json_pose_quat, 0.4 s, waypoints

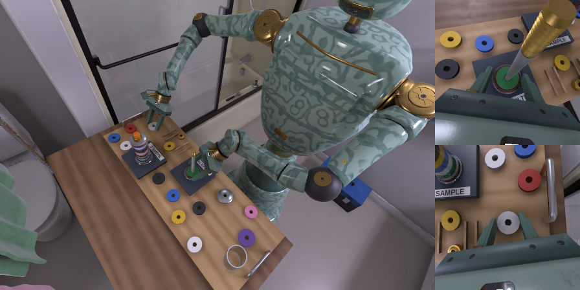R 470 -435 870, 52 10 -85, 17 -99 -1, 47. L 483 -127 894, 60 -31 -74, -49 -87 -3, 62. Base. Camera 734 177 1597, -46 -38 -80, -74 67 11
{"right": {"position": [0.470, -0.435, 0.870], "rotation": [0.027, -0.958, -0.080, -0.276], "gripper": 0.047}, "left": {"position": [0.483, -0.127, 0.894], "rotation": [0.080, 0.901, -0.241, 0.352], "gripper": 0.062}, "base": [0.000, 0.000, 0.000]}

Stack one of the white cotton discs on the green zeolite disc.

{"right": {"position": [0.469, -0.423, 0.898], "rotation": [0.033, -0.956, -0.099, -0.275], "gripper": 0.038}, "left": {"position": [0.467, -0.101, 0.907], "rotation": [0.075, 0.904, -0.229, 0.352]}}
